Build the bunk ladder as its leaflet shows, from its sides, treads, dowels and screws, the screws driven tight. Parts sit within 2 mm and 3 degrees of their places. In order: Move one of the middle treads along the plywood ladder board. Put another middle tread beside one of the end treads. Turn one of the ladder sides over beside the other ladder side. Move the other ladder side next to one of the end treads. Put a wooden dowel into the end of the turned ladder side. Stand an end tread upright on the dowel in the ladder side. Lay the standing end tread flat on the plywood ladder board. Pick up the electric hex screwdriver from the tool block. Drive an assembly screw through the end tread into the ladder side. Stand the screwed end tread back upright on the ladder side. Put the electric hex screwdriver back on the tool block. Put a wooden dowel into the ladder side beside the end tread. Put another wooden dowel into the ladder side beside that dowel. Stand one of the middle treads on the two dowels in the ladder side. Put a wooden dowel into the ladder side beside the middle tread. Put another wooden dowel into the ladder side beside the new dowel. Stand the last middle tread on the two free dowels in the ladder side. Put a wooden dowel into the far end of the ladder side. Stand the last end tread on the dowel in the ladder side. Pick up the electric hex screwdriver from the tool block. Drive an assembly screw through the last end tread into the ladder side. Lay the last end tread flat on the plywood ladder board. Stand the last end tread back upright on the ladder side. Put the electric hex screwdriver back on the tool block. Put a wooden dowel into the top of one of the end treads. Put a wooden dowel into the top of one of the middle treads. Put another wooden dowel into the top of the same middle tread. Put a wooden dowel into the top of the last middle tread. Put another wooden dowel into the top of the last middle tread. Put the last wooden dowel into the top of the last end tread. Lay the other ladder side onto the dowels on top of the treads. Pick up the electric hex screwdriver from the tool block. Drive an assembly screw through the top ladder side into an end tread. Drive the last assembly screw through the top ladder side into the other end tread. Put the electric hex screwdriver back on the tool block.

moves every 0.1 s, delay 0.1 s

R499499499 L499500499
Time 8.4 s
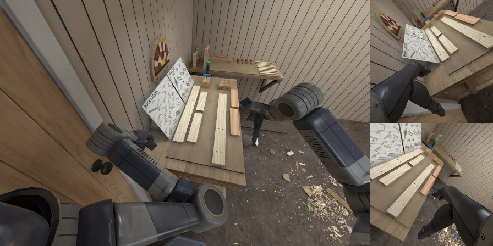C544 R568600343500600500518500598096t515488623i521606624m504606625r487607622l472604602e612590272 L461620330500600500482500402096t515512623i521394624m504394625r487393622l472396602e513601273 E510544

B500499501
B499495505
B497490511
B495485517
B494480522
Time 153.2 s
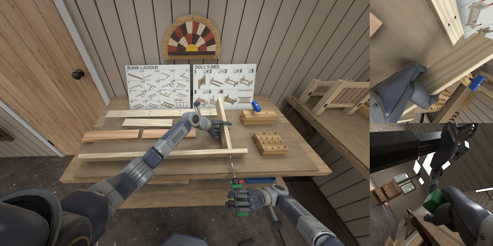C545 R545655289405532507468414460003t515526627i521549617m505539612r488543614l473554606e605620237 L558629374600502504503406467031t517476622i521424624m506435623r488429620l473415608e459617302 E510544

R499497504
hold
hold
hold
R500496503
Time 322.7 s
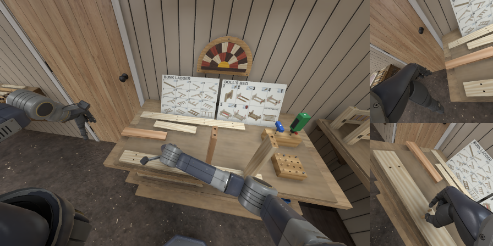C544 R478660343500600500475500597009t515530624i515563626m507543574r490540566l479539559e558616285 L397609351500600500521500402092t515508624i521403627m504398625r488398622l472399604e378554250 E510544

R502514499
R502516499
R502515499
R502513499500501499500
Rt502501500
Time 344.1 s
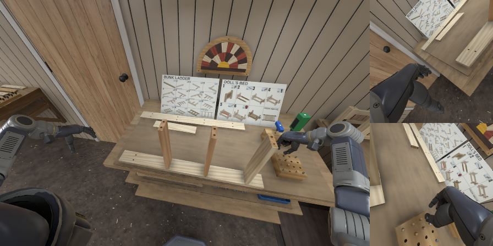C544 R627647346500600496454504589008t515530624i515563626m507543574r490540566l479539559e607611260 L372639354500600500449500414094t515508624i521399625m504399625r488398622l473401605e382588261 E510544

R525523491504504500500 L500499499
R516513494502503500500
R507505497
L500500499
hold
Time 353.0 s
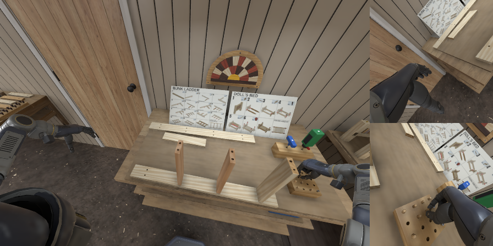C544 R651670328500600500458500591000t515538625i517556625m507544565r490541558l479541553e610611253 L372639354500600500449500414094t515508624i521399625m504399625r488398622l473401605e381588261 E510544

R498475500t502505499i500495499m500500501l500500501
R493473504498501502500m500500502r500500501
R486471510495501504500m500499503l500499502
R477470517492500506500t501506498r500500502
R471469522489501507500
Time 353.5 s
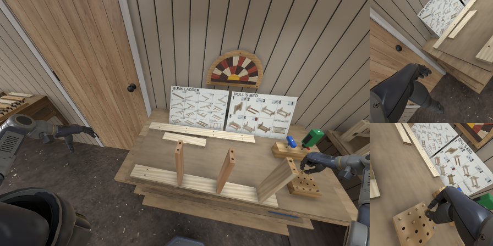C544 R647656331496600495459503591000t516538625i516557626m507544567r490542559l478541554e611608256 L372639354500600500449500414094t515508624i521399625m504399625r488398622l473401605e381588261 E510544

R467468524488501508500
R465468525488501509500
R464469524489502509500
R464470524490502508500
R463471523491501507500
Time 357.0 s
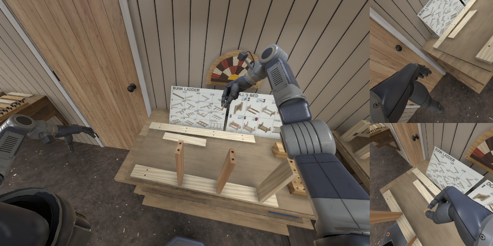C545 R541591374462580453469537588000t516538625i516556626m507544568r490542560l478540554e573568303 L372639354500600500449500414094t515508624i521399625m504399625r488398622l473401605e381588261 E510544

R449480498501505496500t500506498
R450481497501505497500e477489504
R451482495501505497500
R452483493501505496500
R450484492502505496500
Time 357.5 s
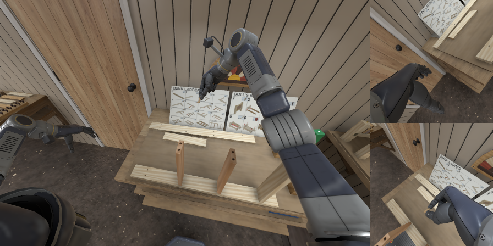C545 R514581374464583458480538590000t516538625i516556626m507544568r490542560l478540554e560563305 L372639354500600500449500414094t515508624i521399625m504399625r488398622l473401605e382588260 E510544

R448486491502506496500
R448488490502506495500
R449491488502506495500
R450493486502506495500
R450497484502506494500
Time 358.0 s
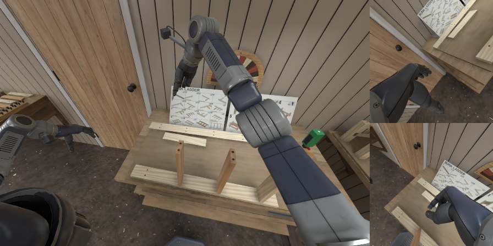C545 R485575369468588464493536593000t516538625i516556626m507544568r490542560l478540554e541556303 L372639354500600500449500414094t515508624i521399625m504399625r488398622l473401605e382588260 E510544

R451502483503505494500
R452508481504505494500
R455513480504505494500
R459521480504504494500
R463529480504503494500
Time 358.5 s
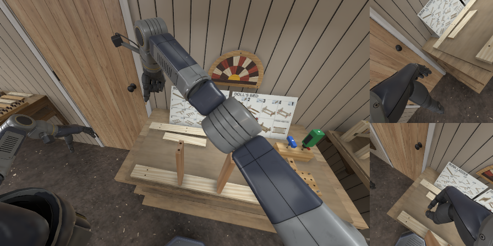C545 R459580361475593472506531595000t516538625i516556626m507544568r490542560l478540554e520553295 L373639354500600500449500414094t515508624i521399625m504399625r488398622l473401605e382588261 E510544

R469536480505502494500
R475540480505501495500
R482545482505500495500e495529498
R488548484505500496500e499530500
R492550485505499496500e501529500
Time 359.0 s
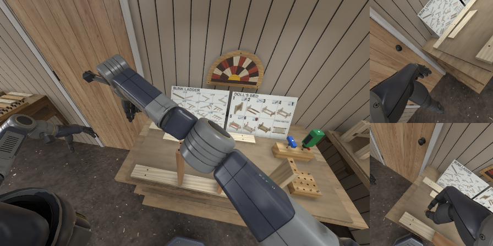C544 R445602352485597481511521597000t516538625i516556626m507544568r490542560l478540554e514567293 L373640354500600500449500414094t515508624i521399625m504399625r488398622l473401605e383589261 E510544

R495550485505499496500e500531498
R497549487505498496500e501529496
R500551488504498497500
R504551490504497497500
R508552491504497497500
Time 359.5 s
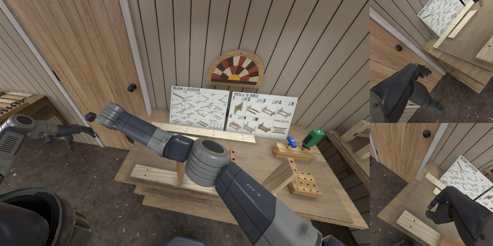C544 R442630346492599489510512599000t516538625i516556626m507544568r490542560l478540554e517583292 L373639354500600500449500414094t515508624i521399625m504399625r488398622l473401605e382588261 E510544

R509552492504497498500
R509552492504497498500
R508552492505496497500
R508551492505496497500e500519491
R507545493503497498500
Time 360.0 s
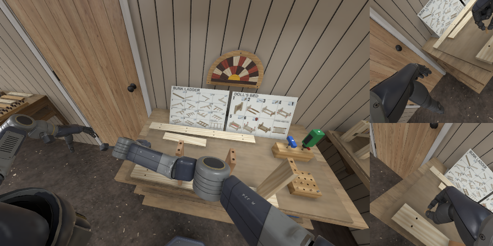C545 R446659343498600497503503600000t516538625i516556626m507544568r490542560l478540554e520597288 L373639354500600500449500414094t515508624i521399625m504399625r488398622l473401605e382588261 E510544

R506537495503498499500
R504525496
R503513497
R501504498
hold
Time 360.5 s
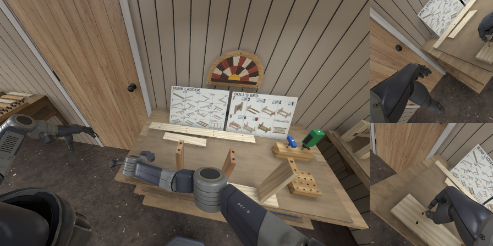C544 R448674342500600500501500600000t516538625i516556626m507544568r490542560l478540554e519602285 L373639354500600500449500414094t515508624i521399625m504399625r488398622l473401605e382588261 E510544

hold
hold
hold
R502498499t499506498
R502498500
R502498500
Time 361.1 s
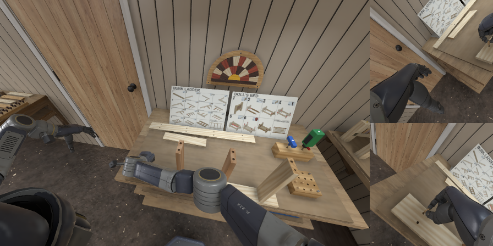C544 R448673342500600500501500600000t515538624i516557626m507544568r490542560l478540554e519602285 L373639354500600500449500414094t515508624i521399625m504399625r488398622l473401605e382588261 E510544

hold
hold
hold
R502502496504500500500
R503505493507500500500
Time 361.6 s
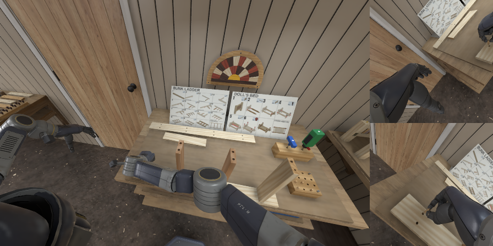C545 R449674341500600504501496600000t514538624i516557626m507544568r490542560l478540554e520602285 L373639354500600500449500414094t515508624i521399625m504399625r488398622l473401605e382588261 E510544

R502506494505500500500
R501505497
R501504498
R501504499t502506498
hold
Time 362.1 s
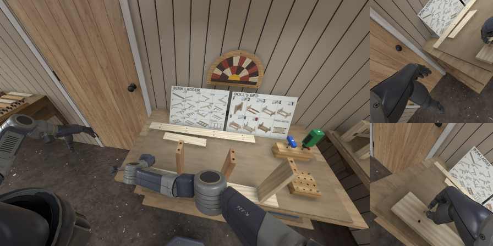C544 R449677341500600507501493600000t514538624i516557626m507544568r490542560l478540554e520604284 L373639354500600500449500414094t515508624i521399625m504399625r488398622l473401605e382588261 E510544

hold
hold
R502496498
R501494498
R501493499
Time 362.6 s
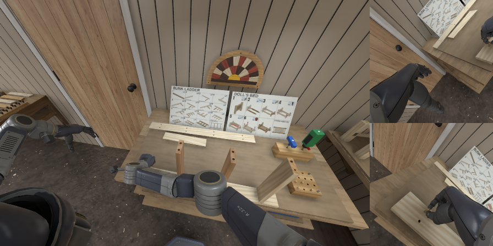C544 R449676341500600507501493600000t515538624i516557626m507544568r490542560l478540554e520604284 L373639354500600500449500414094t515508624i521399625m504399625r488398622l473401605e382588261 E510544

R501493499
R501494499
hold
R502499499
hold
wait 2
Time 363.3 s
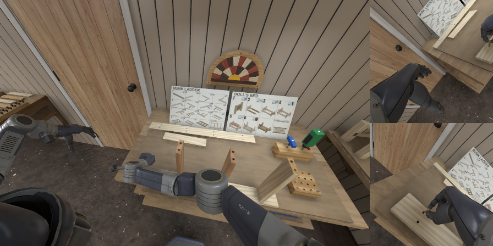C544 R449674341500600507501493600000t515538624i516557626m507544568r490542560l478540554e521604285 L373639354500600500449500414094t515508624i521399625m504399625r488398622l473401605e382588261 E510544

R501501498501500501500
R501502498502500502500
R502503498
R501504498
R501504499
R501503499
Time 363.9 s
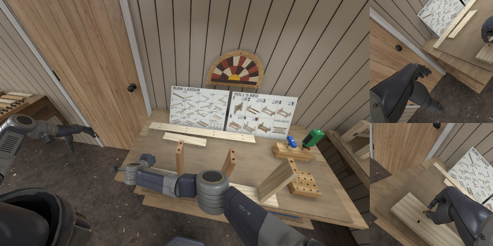C544 R449676341498600508501492600000t515538624i516557626m507544568r490542560l478540554e521605284 L373639354500600500449500414094t515508624i521399625m504399625r488398622l473401605e382588261 E510544

R501502499
R501500498
hold
hold
Rt501504499i501496499
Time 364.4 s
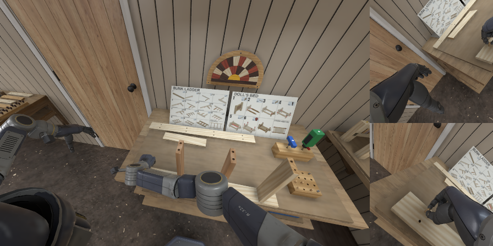C544 R449677341498600508501492600000t515538624i516557626m507544568r490542560l478540554e521605284 L373639354500600500449500414094t515508624i521399625m504399625r488398622l473401605e382588261 E510544

Rt500501500i500499500
Rt500499500i500501500
Rt500498500i500502500
Rt500496500i500503500
Rt500495500i499504500
Rt500495500i499505499m500500502r500500502l500500502
Rt500496500r500498503l501499503
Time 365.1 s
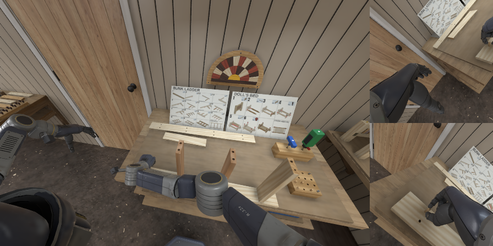C544 R449677341498600508501492600006t515532624i515562626m507544569r490542561l478540555e521605284 L373639354500600500449500414094t515508624i521399625m504399625r488398622l473401605e382588261 E510544

Rm499501503r500498503
Ri500501500m499500502r500499503l501499503
Rm500500502l500500502
Rm500500502r500500502l500500502
Rm500500502
hold
R501498499m500500501
R501496499m500500501
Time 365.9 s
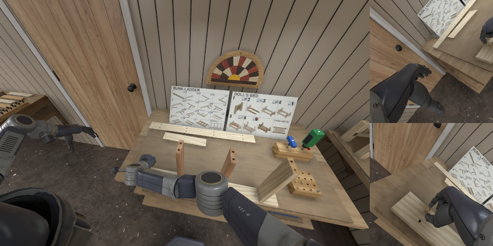C544 R449677341498600508501492600008t515530624i515564625m506544574r491540565l479539559e521605284 L373639354500600500449500414094t515508624i521399625m504399625r488398622l473401605e382588261 E510544

R501493499499500500500
R501491500496500499500
R501491501492500498500
R501494503494500498500
R500497507
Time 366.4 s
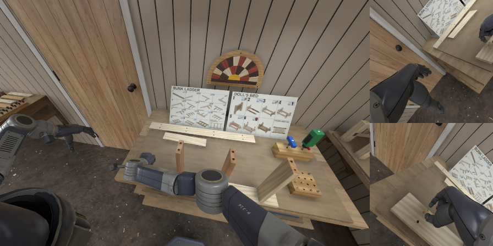C544 R449674341500600501501499600008t515530624i515564625m506544574r491540565l479539559e520602285 L373639354500600500449500414094t515508624i521399625m504399625r488398622l473401605e382588261 E510544

R500499508
R501499508
R501503504
R501507500
R502509499
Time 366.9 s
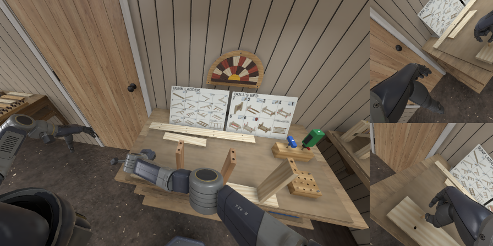C544 R448675345501600500501500600009t514530624i515564625m506544574r491540565l479539559e515600283 L373639354500600500449500414094t515508624i521399625m504399625r488398622l473401605e382588261 E510544

R503511499
R503514499t502501500
R503516499
R504514498t504501500
Rt505502501
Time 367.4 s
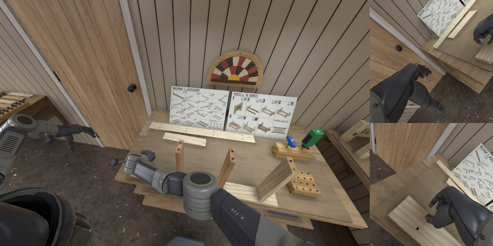C544 R447677346500600500500500600009t511530624i515564625m506544574r491540565l479539559e511599281 L372639355500600500449500414094t515508624i521399625m504399625r488398622l473401605e382588263 E510544

Rt506501501
Rt507501501
hold
Rt508502501
Rt509502501 L501500501t500496500i500505500m500504500r500504500l500504502
R504508499 L506503504t500489500i500506500m500511500r500511500l500505502
R503502499t509502501 L513507508501499499500i500506500m500505500l500505502
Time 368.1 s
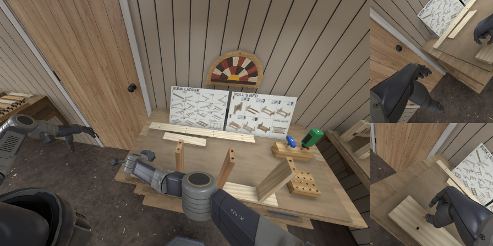C544 R447677346501600499501501600009t514530625i515564625m506544574r491540565l479539559e511599282 L374640356500600500449500414081t515501625i520404625m504405625r488405622l473406607e382588263 E510544

R501490498t509502501 L525512513501499498500t500497500i501505500m500505500r500505500
R498476498 L535515517502498497500t500497500m500502500r500502500
R496461498502499498500t500501499e507487513 L542516517t500484500i500510501m500507500e507512507
R495453496502498497500t495499499 L545516515502499499500t500496500i500503500m500501500e507511509
R496449495501498498500t494499499 L547516514501499499500t500486500i500508501m500504500e508511511
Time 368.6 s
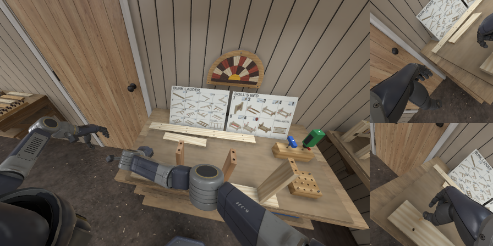C545 R446662345503600501499499600007t520532625i515564625m506544574r491540565l479539559e517596286 L392648363503600502451504413062t515489625i521413626m504411625r488409622l473407608e386595264 E510544

R498448496500498498500 L547516514501499499500t500508500i500497500m500499500e508510513
R499448497500497498500t498499500 L548516515501499499500e508509515
R500449497500496499500 L548516514i500495499e509508516
R501448497499496500500 L548515513500499500500e510507518
R502447496499495501500 L548513513500498500500e511506520
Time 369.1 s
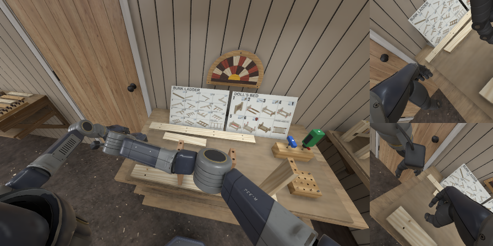C545 R445634344505600502493499600008t516530624i515564625m506544574r491540565l479539559e521586293 L418657372505600503453505412072t515496625i521410625m504410625r488409622l473407608e390599272 E510544

R502447496499495501500 L549513512e512505522
R502448496499494501500 L549512513501499500500e514504524
R502448496500493501500 L549512513501498500500e517505525
R503448496500493501500 L549512513500497500500e519504527
R503448495499492501500 L550511514500497500500e522504528
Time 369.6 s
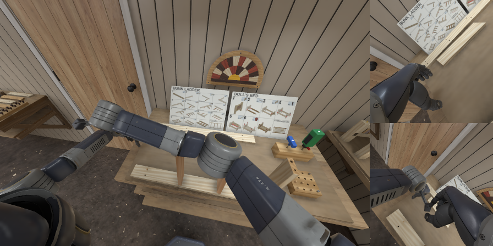C545 R446606342503600501482499598008t516530624i515564625m506544574r491540565l479539559e524575298 L444665380505600503457504410072t515497625i521409625m504410625r488409622l473407608e398601285 E510544

R502449495499491501500 L549511514501497500500e525505528
R502455496499491501500 L549511514501497500500e528505528
R501464497499492501500 L549510514501497500500e531504528
R501477498500494501500 L549509514500496500500e535503528
R500489498 L549509515500495500500e539502527
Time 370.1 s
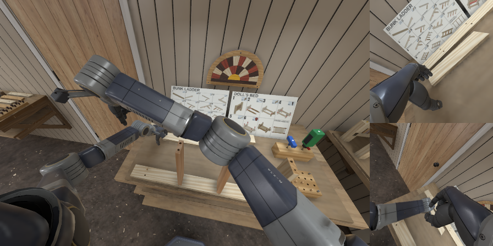C545 R446584341501600500467500594008t516530624i515564625m506544574r491540565l479539559e525565299 L473671389505600503463504407072t515497625i521409625m504410625r488409622l473407608e413603300 E510544

R501496498 L550509515500495501500e544501526
L550508514500495502500e548499525
L548507512499494502500e551496523
L545506511499494502500e552493519
L534503507499495502500e543494513
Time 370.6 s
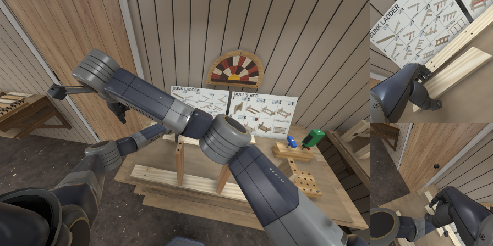C545 R445584341501600500467500594008t516530624i515564625m506544574r491540565l479539559e524564299 L496676396502600501472501404072t515497625i521409625m504410625r488409622l473407608e438602313 E510544

L521501504499497502500
L509500501
L503499499
hold
hold
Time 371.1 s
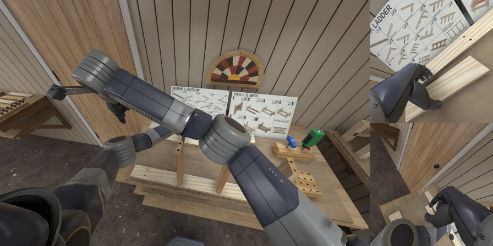C545 R445584341501600500467500594008t516530624i515564625m506544574r491540565l479539559e524564299 L501676398500600500474500403072t515497625i521409625m504410625r488409622l473407608e446601315 E510544

hold
hold
hold
R501500498
hold
hold
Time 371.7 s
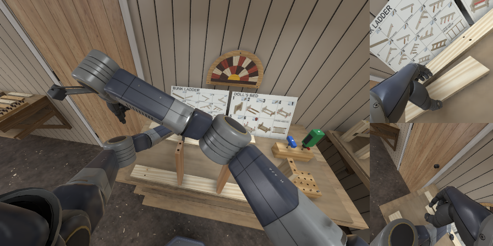C545 R445584341501600500467500594008t516530624i515564625m506544574r491540565l479539559e524565299 L501676398500600500474500403072t515497625i521409625m504410625r488409622l473407608e446601315 E510544

hold
L502505496
L502511495500499500500
L502513495
L501510497
L500507497
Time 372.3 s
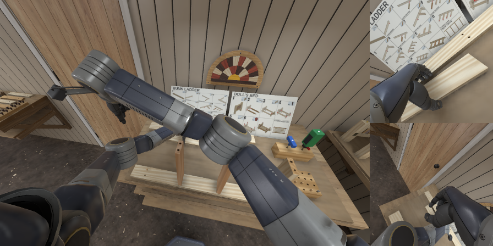C545 R445584341501600500467500594008t516530624i515564625m506544574r491540565l479539559e524565299 L502681397500600500475500403072t515497625i521409625m504410625r488409622l473407608e448603314 E510544

L500504496
L499503495
L499504494
L500504495
L500503496
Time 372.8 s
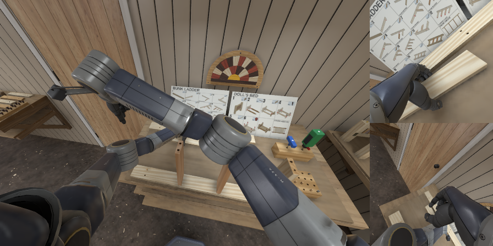C545 R445584341501600500467500594008t516530624i515564625m506544574r491540565l479539559e524565299 L501684395500600500475500403073t515497625i521409625m504409625r488409622l473407608e448604313 E510544

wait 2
L501499498
hold
Lt500498499i500505500m500504500r500504500l500508502
Li500506500m500505500r500505500l500510502
Lt500497500i500506500r500505500
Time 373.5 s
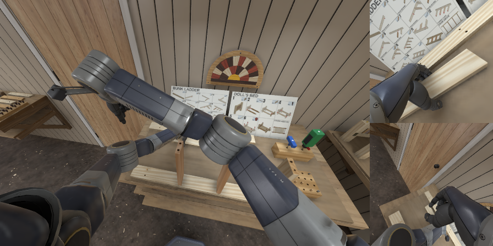C545 R445584341501600500467500594008t516530624i515564625m506544574r491540565l479539559e524565299 L501685395500600500475500403070t515496624i521411625m504411625r488411622l473411609e448604313 E510544

Lt500495500i500499500m500505500r500505500l500505500
Lt500494500i500498500m500505500r500505500l500504500
Lm500505500r500505500l500504500
Lt500490500i500507501m500503500r500501500l500499500
Lt502465493i499521498m500509498r500504500
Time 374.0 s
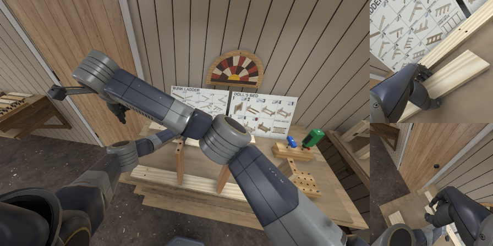C545 R445584341501600500467500594008t516530624i515564625m506544574r491540565l479539559e524565299 L501685395500600500475500403063t516492624i521412625m504416625r488417622l473420609e448604313 E510544

Lt505444480i499532494m500515496r500507499
Lt506439474i499533492m500518495r500509499
Lt506439473i499536491m500522495r501510499l500502500
Li500537491r501510499l500504500
Lt505440472
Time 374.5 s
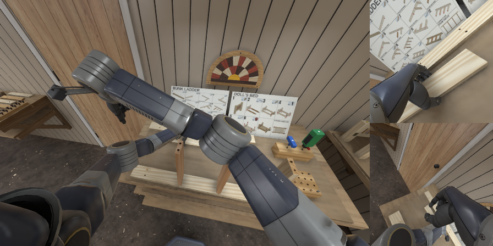C545 R445584341501600500467500594008t516530624i515564625m506544574r491540565l479539559e524565299 L501685395500600500475500403057t517488625i520416625m503416625r487417622l473419609e448604313 E510544

Lt504440472
hold
L500498498
L500494498
L500488498
L500479498500500498500
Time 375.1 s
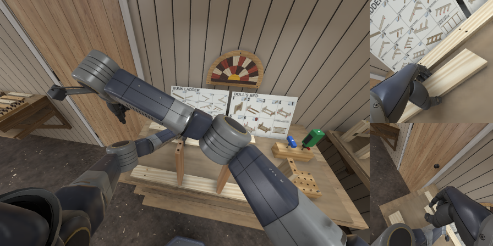C545 R445584341501600500467500594008t516530624i515564625m506544574r491540565l479539559e524565299 L501684395500600500475500403057t518488625i521416625m504417625r488417622l473421609e446604313 E510544

L497473498499500496500
L494474497497501492500t502440472e478495500
L491479495495501487500e475499496
L488481495495501484500e475504492
L486481495495501483500e477506489
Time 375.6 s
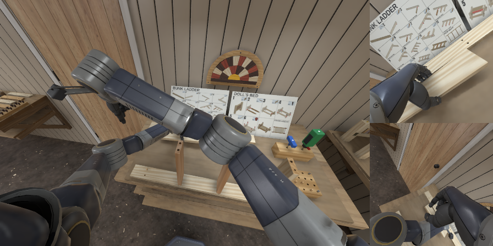C545 R445584341501600500467500594008t516530624i515564625m506544574r491540565l479539559e524564299 L499672393515599494474499403057t516488625i521416625m504416625r487417622l473421609e433603311 E510544

L484482495495501483500
L483482494496501483500
L480481493497500482500
L479481491496500482500
L477481488497501482500
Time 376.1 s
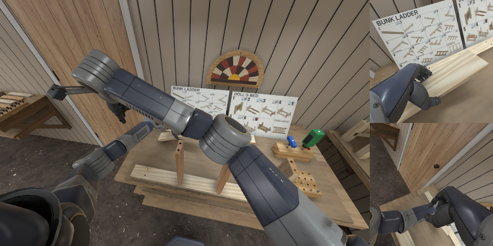C545 R445584341501600500467500594008t516530624i515564625m506544574r491540565l479539559e524564299 L490662391546588487473500404057t515488625i521416625m504416625r488417622l473421609e423609302 E510544

L476481484497501482500
L473482480497500482500
L472482477497500483500e486513474
L472482472497500483500e487513471
L472482468497500482500e490515469
